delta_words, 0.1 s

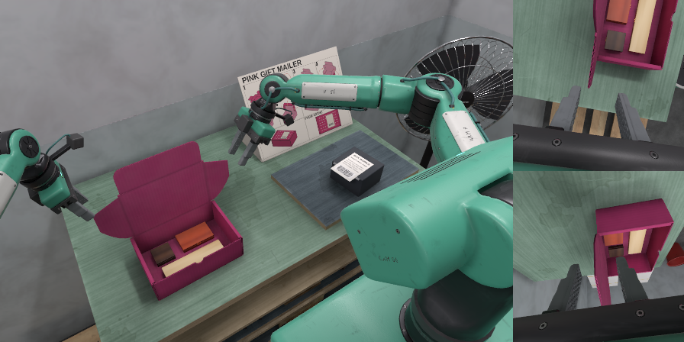R -62 654 760, -49 83 -28, 54 3 -84, 43. L -393 610 541, 24 95 20, 54 4 -84, 44. Base. Camera 866, -1 68 73, 100 2 0

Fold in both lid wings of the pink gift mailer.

R left 2 down 1 away 1 tipaway 0 L left 1 down 1 away 1 tipaway 0 B500500500
